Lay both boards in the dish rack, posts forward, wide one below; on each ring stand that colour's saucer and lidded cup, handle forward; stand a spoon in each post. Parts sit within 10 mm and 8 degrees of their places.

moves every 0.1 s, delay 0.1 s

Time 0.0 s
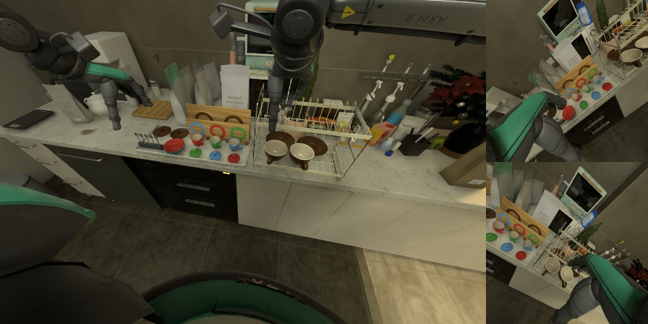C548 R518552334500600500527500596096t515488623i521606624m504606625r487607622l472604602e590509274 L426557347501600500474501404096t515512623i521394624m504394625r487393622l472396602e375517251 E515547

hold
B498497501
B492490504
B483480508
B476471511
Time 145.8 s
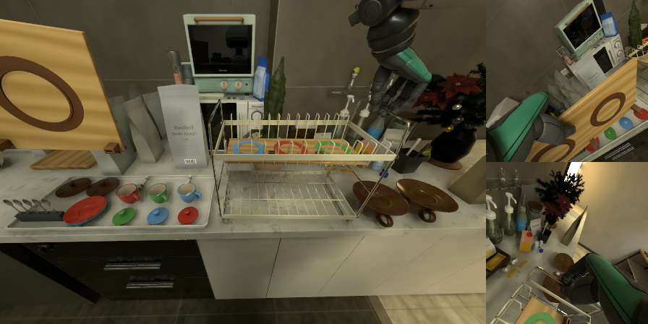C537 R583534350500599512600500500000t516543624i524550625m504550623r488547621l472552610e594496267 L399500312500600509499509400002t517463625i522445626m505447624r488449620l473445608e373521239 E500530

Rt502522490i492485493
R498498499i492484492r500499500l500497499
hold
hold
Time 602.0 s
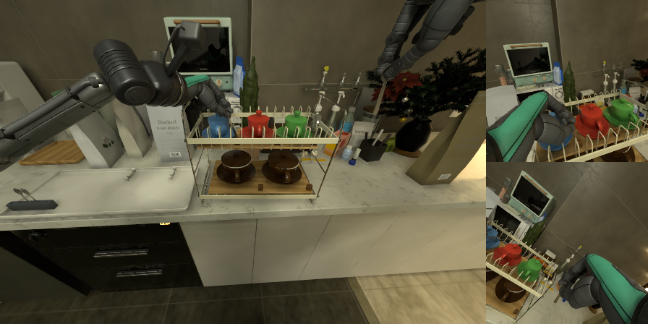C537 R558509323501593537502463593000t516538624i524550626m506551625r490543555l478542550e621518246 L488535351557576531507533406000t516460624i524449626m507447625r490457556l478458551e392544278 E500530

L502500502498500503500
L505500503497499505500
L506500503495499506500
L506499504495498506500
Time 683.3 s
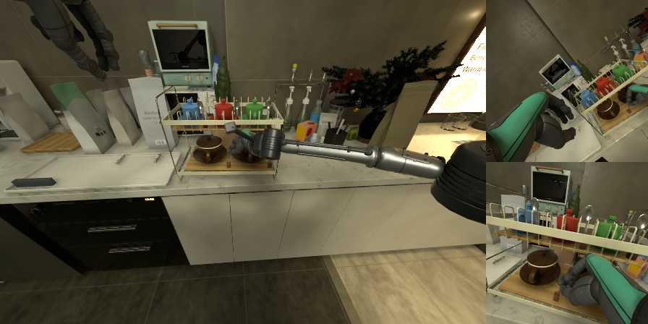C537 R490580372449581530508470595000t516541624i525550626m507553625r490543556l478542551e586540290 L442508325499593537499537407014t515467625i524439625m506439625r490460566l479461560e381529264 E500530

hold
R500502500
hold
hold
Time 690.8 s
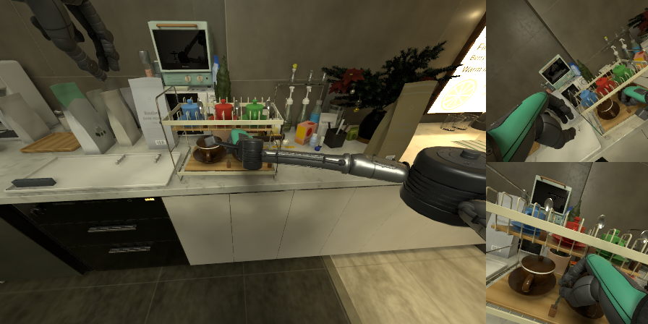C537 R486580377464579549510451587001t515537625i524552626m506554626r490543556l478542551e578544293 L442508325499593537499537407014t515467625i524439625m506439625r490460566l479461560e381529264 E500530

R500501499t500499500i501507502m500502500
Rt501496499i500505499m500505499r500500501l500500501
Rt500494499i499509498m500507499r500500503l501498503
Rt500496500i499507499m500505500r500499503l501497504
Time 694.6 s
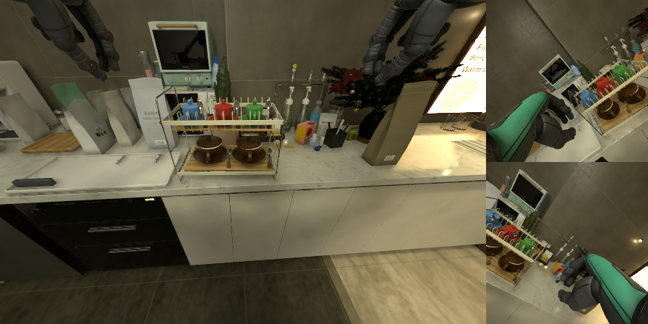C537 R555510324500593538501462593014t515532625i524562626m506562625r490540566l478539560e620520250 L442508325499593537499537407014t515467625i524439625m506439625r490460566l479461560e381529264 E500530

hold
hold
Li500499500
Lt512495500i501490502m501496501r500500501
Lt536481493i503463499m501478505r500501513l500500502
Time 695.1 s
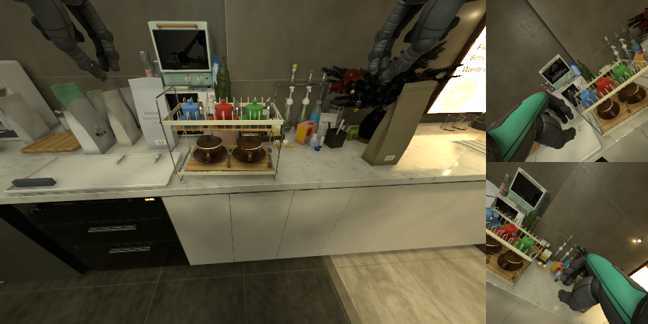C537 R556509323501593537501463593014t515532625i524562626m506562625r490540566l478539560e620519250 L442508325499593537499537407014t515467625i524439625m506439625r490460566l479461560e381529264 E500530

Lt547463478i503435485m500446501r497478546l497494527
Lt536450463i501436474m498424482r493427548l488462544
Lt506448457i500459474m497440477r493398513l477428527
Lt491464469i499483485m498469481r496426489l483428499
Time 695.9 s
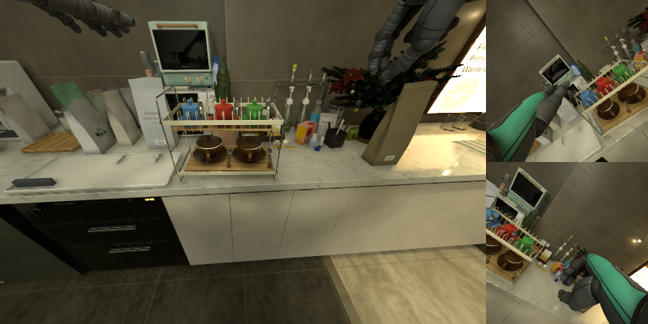C537 R556509323501593537501463593014t515532625i524562626m506562625r490540566l478539560e620519250 L442508325499593537499537407028t561399576i526359600m504353609r483361604l458383591e381529264 E500530

Lt476539508i494579517m502591469r506591480l515571499
Lt466543494i499559502m502560453r506569454l516569469
Lt476530492i502531496r503530453l505539459
Lt487515494i501510498r501505476l505509475
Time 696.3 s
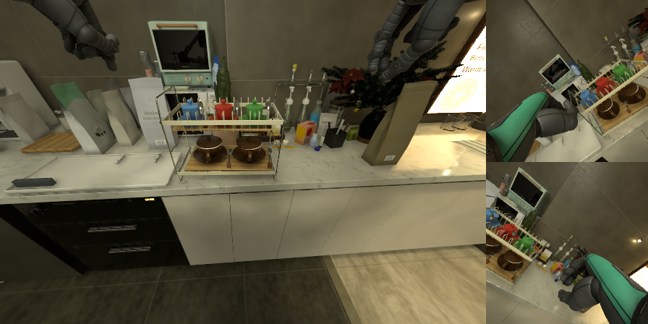C537 R556509323501593537501463593014t515532625i524562626m506562625r490540566l478539560e620519250 L442508325499593537499537407000t531445585i516445626m506455584r489458581l473460578e381529264 E500530

Lt497503498i500504499m500501494l503501493
L499500500t498502499i500503499m500500495l502500495
L493506504500500495500r500500499
L484513509500499490500
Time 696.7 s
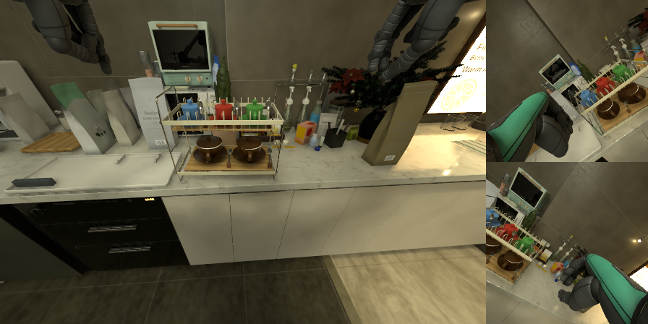C537 R556509323501593537501463593014t515532625i524562626m506562625r490540566l478539560e620519250 L442508325499593537499537407000t523454581i517451625m506457576r490460567l477462562e381529264 E500530

L475521514500498484500t498501499
L471524517501498481500
L469527518501498479500
L469527518501498479500
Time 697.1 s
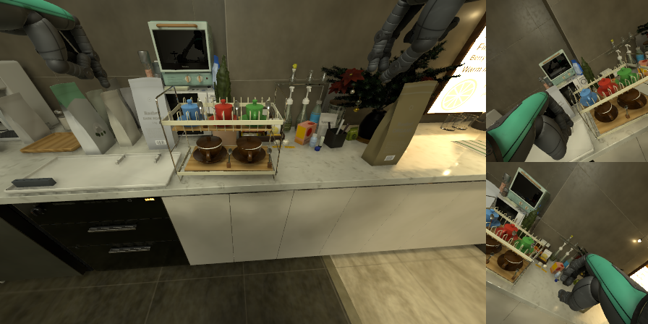C537 R556509323501593537501463593014t515532625i524562626m506562625r490540566l478539560e620519250 L434515331517591537507536407000t521456580i517452625m506457574r490460566l478461559e375535251 E500530

L469527517501498479500
L470527518501498480500
L470527518501498480500
L471527519501498480500
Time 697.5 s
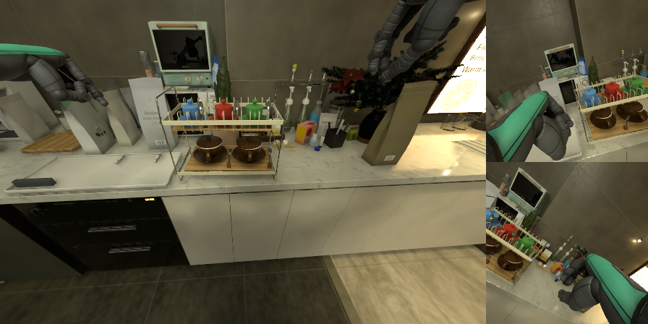C537 R556509323501593537501463593014t515532625i524562626m506562625r490540566l478539560e620519250 L423526338541583538520533408000t521456580i517452625m506457574r490460566l478461559e370535232 E500530

L474526521501498480500
L478525523501498481500
L483525525501497482500
L488525528501497483500
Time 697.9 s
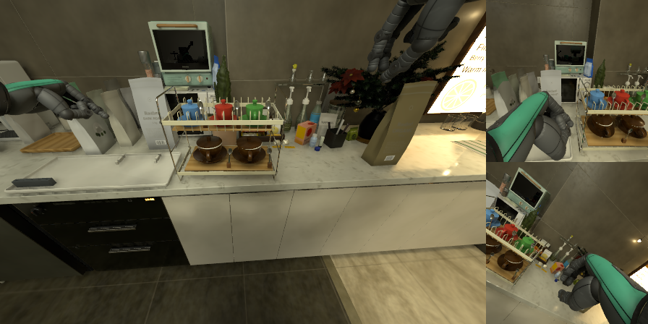C537 R556509323501593537501463593014t515532625i524562626m506562625r490540566l478539560e620519250 L412537348563567541532526409000t521456580i517452625m506457574r490460566l478461559e370534227 E500530

L494523531500498483500
L498522533500498484500
L502521534501498485500
L506520535501498486500
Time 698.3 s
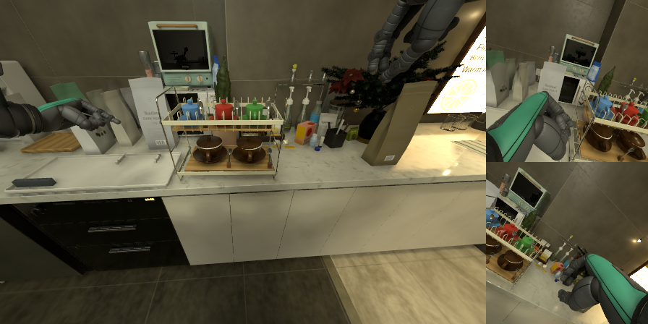C537 R556509323501593537502463593014t515532625i524562626m506562625r490540566l478539560e620519250 L410544359574552542538519410000t521456580i517452625m506457574r490460566l478461559e370538234 E500530

L508518536501498487500
L508518537501498487500e510519534
L508519537500498487500
L509518536500498488500
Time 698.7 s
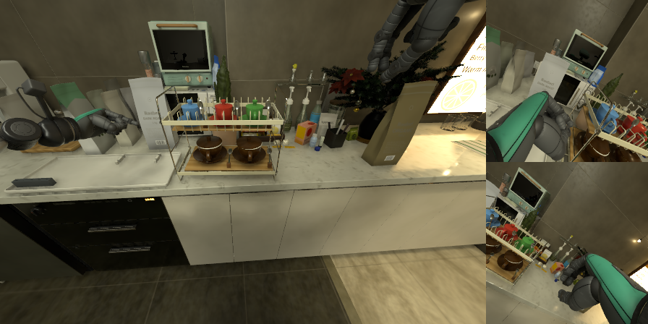C537 R556509323501593537502463593014t515532625i524562626m506562625r490540566l478539560e620519250 L414552375582535545544511411000t521456580i517452625m506457574r490460566l478461559e375548250 E500530

L509518536501498488500
L508517536501498487500
L507517532500498488500
L507514527500499490500
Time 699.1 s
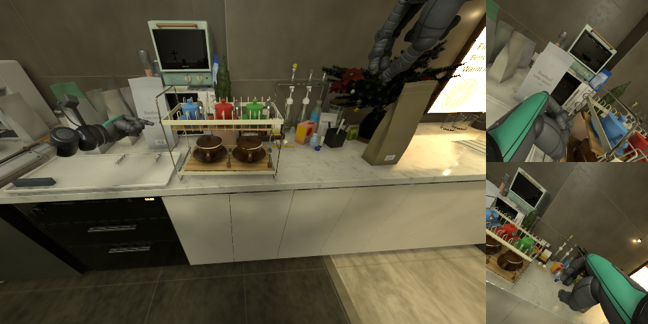C537 R556509323501593537502463593014t515532625i524562626m506562625r490540566l478539560e620519250 L417559390587520546546503411000t521456580i517452625m506457574r490460566l478461559e383558263 E500530

L504508516
L502503506501499498500
hold
hold
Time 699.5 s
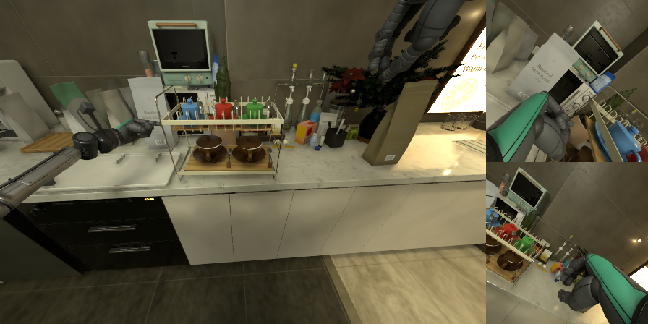C537 R556509323501593537502463593014t515532625i524562626m506562625r490540566l478539560e619519250 L419562396587514547547500412000t521456580i517452625m506457574r490460566l478461559e387562267 E500530

hold
hold
L509499502
L518499504
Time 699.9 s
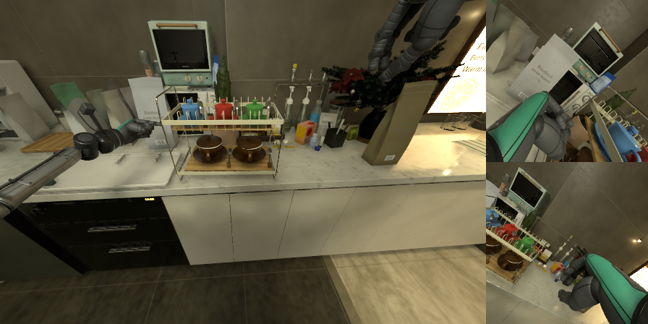C537 R556509323501593537501463593014t515532625i524562626m506562625r490540566l478539560e620519250 L419562396587514547548500412000t521456580i517452625m506457574r490460566l478461559e387562267 E500530

L524499505
L523499505
L521499505
L518500503
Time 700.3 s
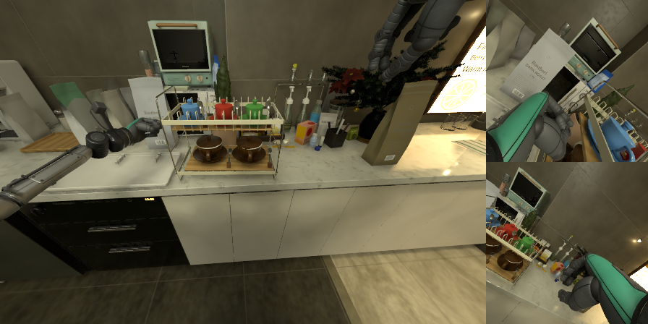C537 R556509323501593537502463593014t515532625i524562626m506562625r490540566l478539560e619519250 L427562397587514547548500412000t521456580i517452625m506457574r490460566l478461559e389561269 E500530

L513499502
L508499500
L505499500
L505500499
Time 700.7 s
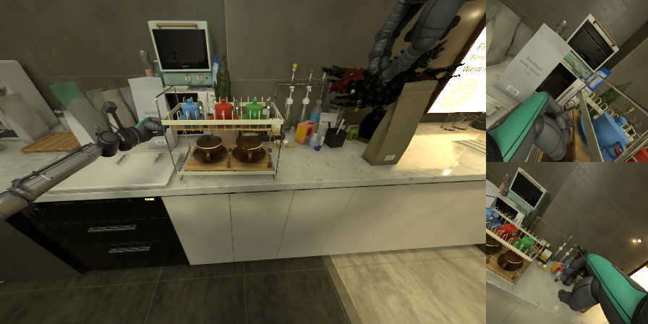C537 R556509323501593537502463593014t515532625i524562626m506562625r490540566l478539560e619519250 L433561398587514547548500412000t521456580i517452625m506457574r490460566l478461559e389559271 E500530

L505500500
L506500500
L507500500
L508500500
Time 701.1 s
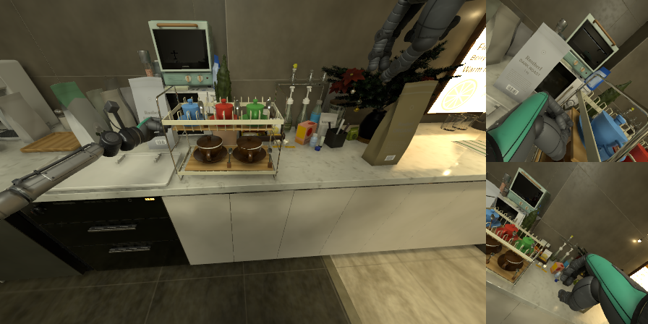C537 R556509323501593537501463593014t515532625i524562626m506562625r490540566l478539560e620519250 L434562398587514547548500412000t521456580i517452625m506457574r490460566l478461559e390559271 E500530

hold
hold
hold
hold
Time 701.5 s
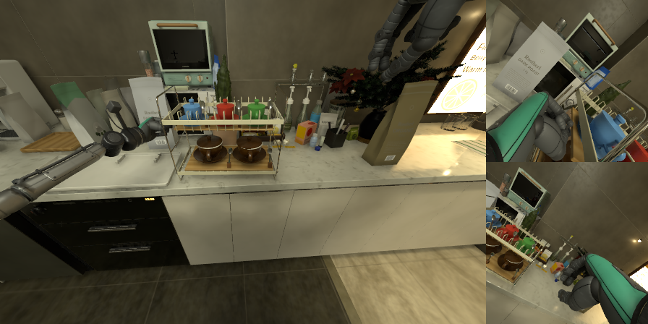C537 R556509323501593537501463593014t515532625i524562626m506562625r490540566l478539560e620519250 L435562398587514548548500412000t521456580i517452625m506457574r490460566l478461559e390558271 E500530

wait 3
Li500502499
hold
hold
Li500500501
hold
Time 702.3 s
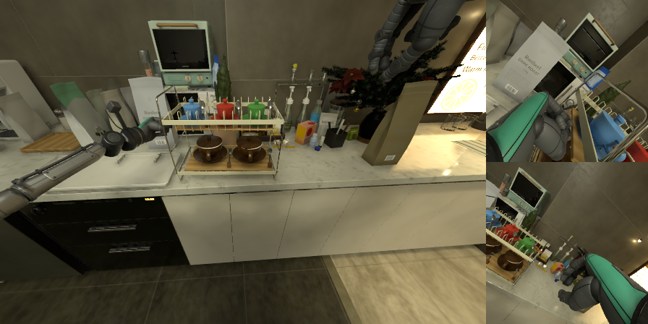C537 R556509323501593537501463593014t515532625i524562626m506562625r490540566l478539560e620519250 L435562399587514548548500412000t521456580i517451625m506457574r490460566l478461559e390558271 E500530

Li500501500
Li500503499
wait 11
Li501503499
hold
hold
Li500503499
L504499499
hold
hold
hold
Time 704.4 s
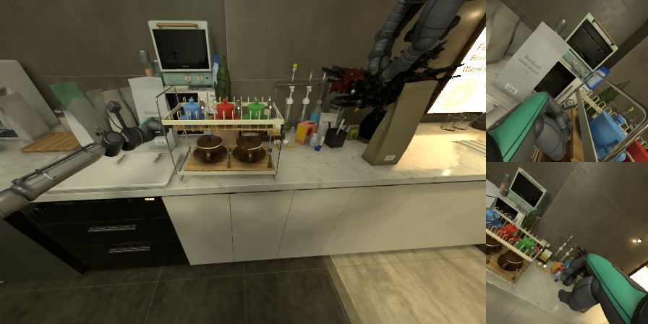C537 R556509323501593537501463593014t515532625i524562626m506562625r490540566l478539560e620519250 L435562398587514548548500412000t521456580i517452625m506457574r490460566l478461559e389558271 E500530

hold
hold
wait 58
Li501503498
hold
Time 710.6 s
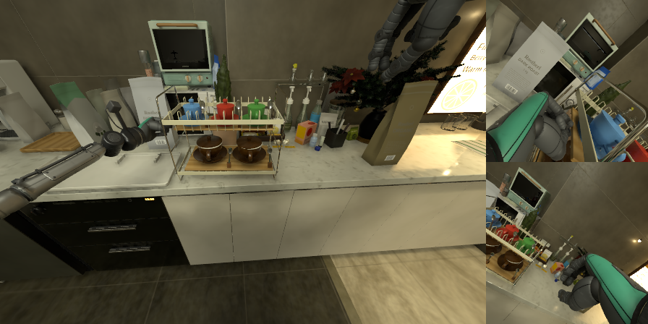C537 R556509323501593537501463593014t515532625i524562626m506562625r490540566l478539560e620519250 L435562398587514548548500412000t521456580i517452625m506457574r490460566l478461559e389558271 E500530

Li501504498
Li499499500
Li500504499
Li499499501
Li501504499
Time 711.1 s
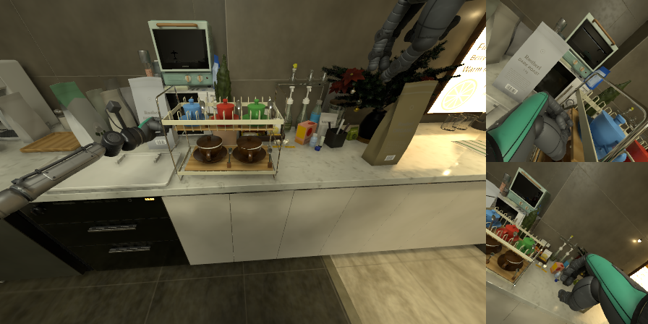C537 R556509323501593537501463593014t515532625i524562626m506562625r490540566l478539560e620519250 L435562398587514548548500412000t521456580i517452624m506457574r490460566l478461559e389558271 E500530

hold
Li501505498
hold
hold
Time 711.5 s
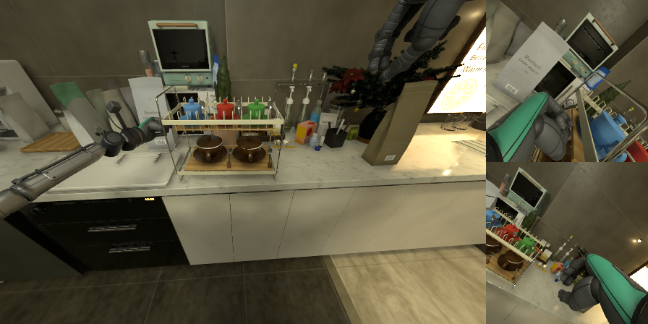C537 R556509323501593537501463593014t515532625i524562626m506562625r490540566l478539560e620519250 L435562398587514548548500412000t521456580i518453624m506457574r490460566l478461559e389558271 E500530

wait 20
Li500504498
hold
hold
Li500503499
Li501506498
Li500504498
Li501507497
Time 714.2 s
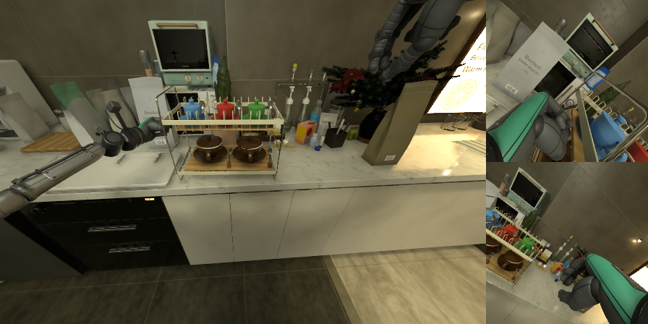C537 R556509323501593537501463593014t515532625i524562626m506562625r490540566l478539560e620519250 L435562398587514548548500412000t521456580i517454624m506457574r490460566l478461559e389558271 E500530

hold
hold
Li501505498
Li501504498
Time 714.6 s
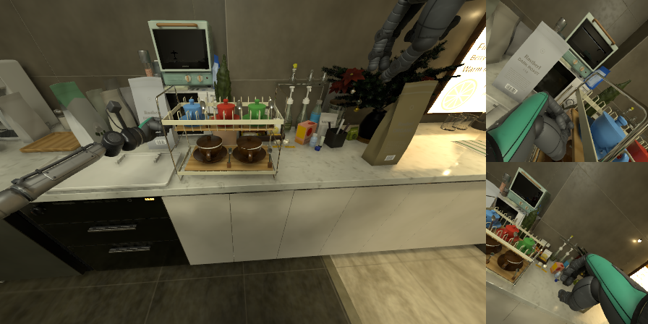C537 R556509323501593537501463593014t515532625i524562626m506562625r490540566l478539560e620519250 L435562398587514547548500412000t521456580i518457622m506457574r490460566l478461559e389558271 E500530

hold
hold
hold
Li500501499
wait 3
Li500502499
Li500503499
hold
hold
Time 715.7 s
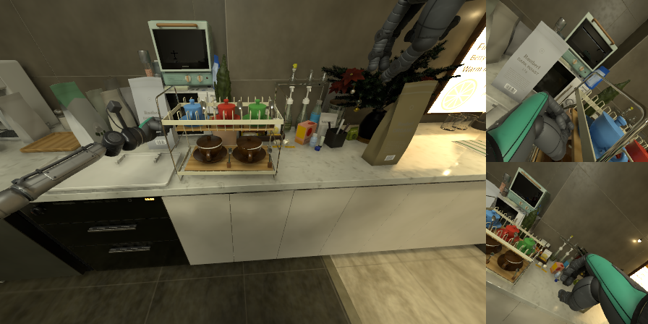C537 R556509323501593537501463593014t515532625i524562626m506562625r490540566l478539560e620519250 L435561398587514547548500412000t521456580i519459621m506457574r490460566l478461559e389558271 E500530

L503500500i500503498
L504500500
L506500500
L506500499i500503499
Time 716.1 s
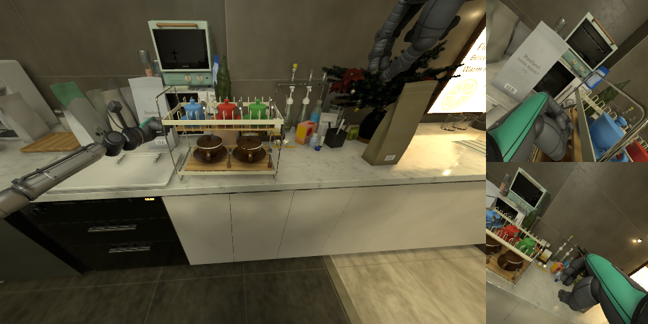C537 R556509323501593537501463593014t515532625i524562626m506562625r490540566l478539560e620519250 L436561399587514547548500412000t521456580i519460621m506457574r490460566l478461559e390558271 E500530

L505500499
hold
hold
hold
Li500502499
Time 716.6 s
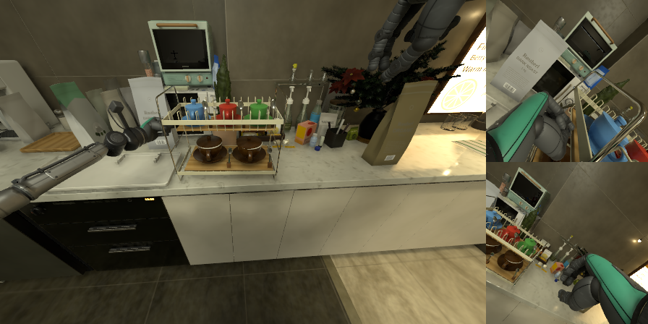C537 R556509323501593537501463593014t515532625i524562626m506562625r490540566l478539560e620519250 L437562398587514547548500412000t521456580i519461621m506457574r490460566l478461559e389558271 E500530

Li500501499
hold
Li499500500
Li500499500
L497499500e499497500
L490499500
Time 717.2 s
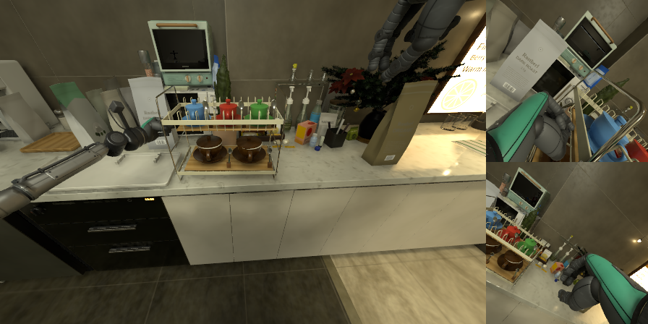C537 R556509323501593537501463593014t515532625i524562626m506562625r490540566l478539560e620519250 L437562398587514547548500412000t521456580i519460621m506457574r490460566l478461559e389558272 E500530

L479498498i499497502
L469498494i498494504
L463494487500500501500i499494503
L462490478499501504500i499496501
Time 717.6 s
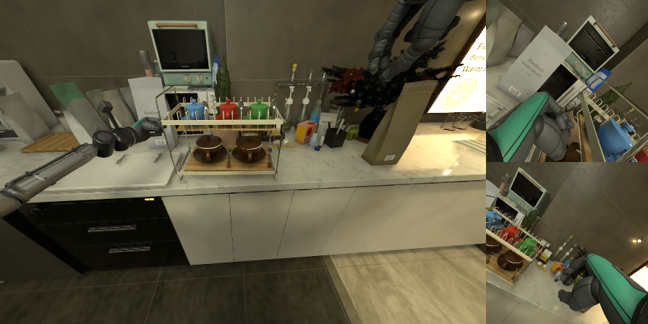C537 R556509323501593537501463593014t515532625i524562626m506562625r490540566l478539560e619519250 L428561397587514547548500412000t521456580i518454624m506457574r490460566l478461559e388559270 E500530

L468484467499501509500
L477478457500502514500i500498501
L484475451500502517500i500498501
L487474449499503518500
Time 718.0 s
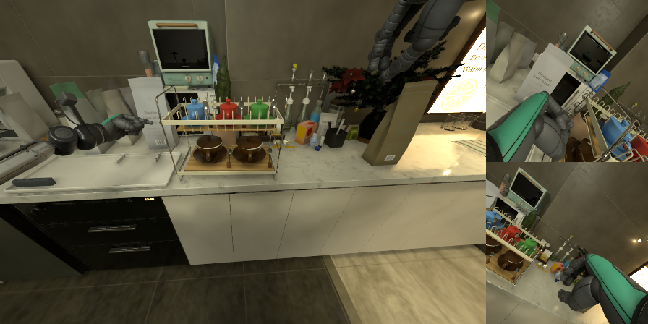C537 R556509323501593537501463593014t515532625i524562626m506562625r490540566l478539560e620519250 L416555383585526546546507411000t521456580i518454624m506457574r490460566l478461559e379553258 E500530

L489475450499503519500
L489475450499503519500
L493474452499503519500
L498473455499503519500
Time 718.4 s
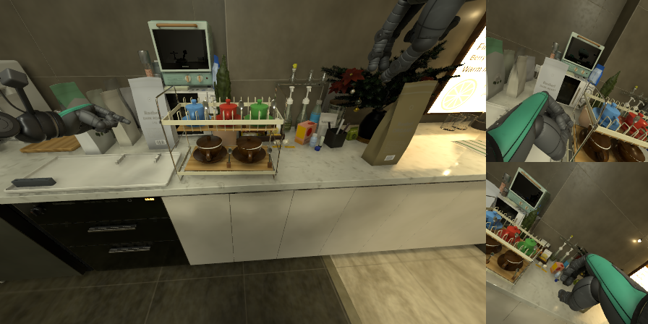C537 R556509323501593537501463593014t515532625i524562626m506562625r490540566l478539560e620519250 L410545361575551543540518410000t521456580i518453624m506457574r490460566l478461559e370539235 E500530

L505472461499503519500
L510473466499503520500
L516473472499503520500
L521474476500503520500
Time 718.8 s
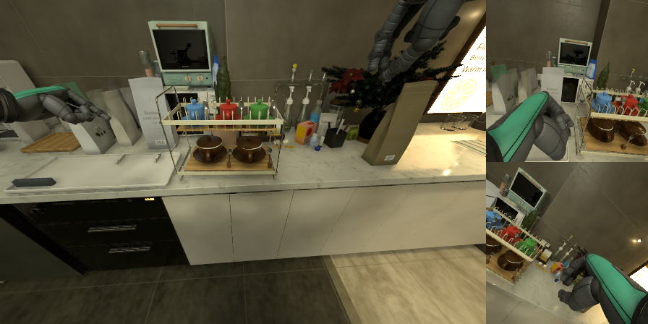C537 R556509323501593537502463593014t515532625i524562626m506562625r490540566l478539560e620519250 L413535346560569540531527409000t521456580i518453624m506457574r490460566l478461559e370534226 E500530

L525474479500502519500
L527474480499502519500
L529474482499502519500
L529474483499503520500
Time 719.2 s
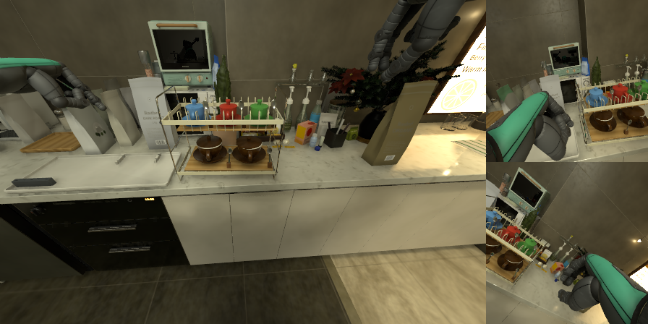C537 R556509323501593537502463593014t515532625i524562626m506562625r490540566l478539560e620519250 L421526339543582539522533408000t521456580i518453624m506457574r490460566l478461559e370534229 E500530

L529475483500503520500e505502542
L529475482500502520500e509497544
L529475482500502519500
L529476482499502519500
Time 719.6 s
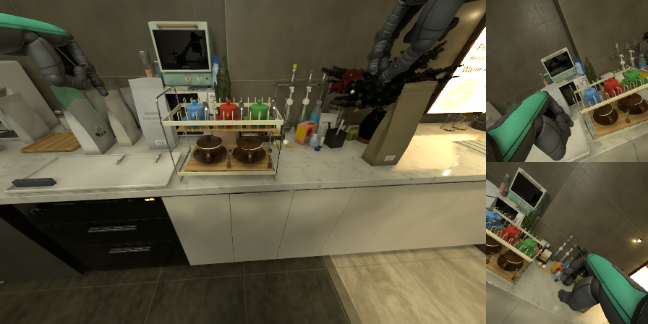C537 R556509323501593537501463593014t515532625i524562626m506562625r490540566l478539560e620519250 L432517331520590538509537408000t521456580i518453624m506457574r490460566l478461559e372536244 E500530

L524479485499502516500
L518485489499501512500
L510491493499500507500
hold
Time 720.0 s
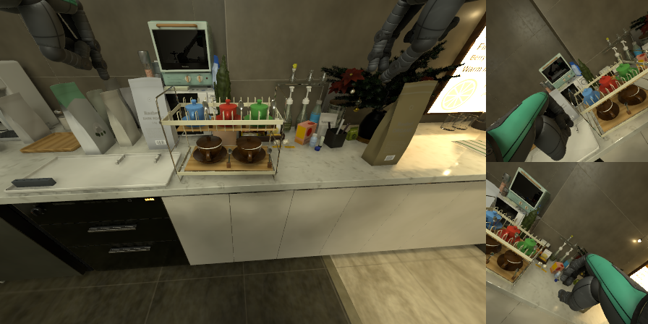C537 R556509323501593537502463593014t515532625i524562626m506562625r490540566l478539560e619519250 L440510326502593537500537407000t521456580i518453624m506457574r490460566l478461559e379531260 E500530

L501499499500500501500
hold
hold
L500500500
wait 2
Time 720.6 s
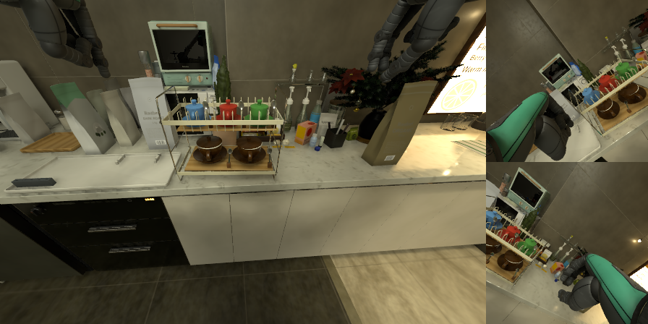C537 R556509323501593537502463593014t515532625i524562626m506562625r490540566l478539560e619519250 L441509325501593537499537407000t521456580i518453624m506457574r490460566l478461559e380530262 E500530

hold
Rt514506499i501513501m500505502r500500501
Rt538521491i503541498m500528506r500500517l501500504
Rt547539477i503561487m500558499r497527548l497508530
Rt534550462i501560474m498572482r493579545l487544544
